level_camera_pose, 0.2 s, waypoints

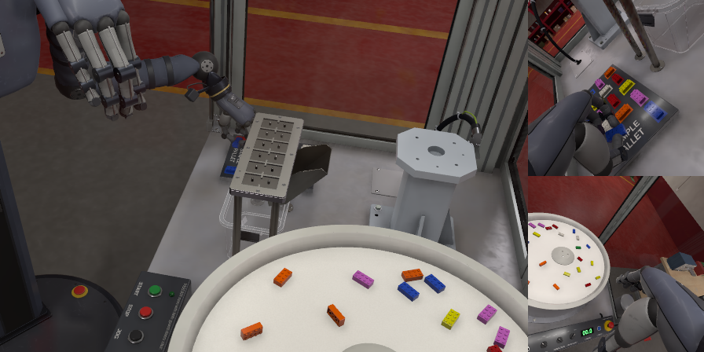R -154 342 586, 0 100 0, 68 0 -73, 96, tips 15 -12 123, 21 106 124, 4 106 125, -13 107 122, -28 104 102. L -15 948 1319, 1 100 -2, -92 1 39, 4, tips 18 -33 107, 19 -59 108, 6 -45 62, -10 -43 56, -22 -42 51. Base. Camera 1721, 4 62 78, 100 -6 0
R462586397500600500568500427096t500500500i500500500m500500500r500500500l500500500 L496737580501600498408501539004t500500500i500500500m500500500r500500500l500500500 B500500500

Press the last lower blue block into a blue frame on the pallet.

L521729579499600492404501526000t501493496i501509495m500501501
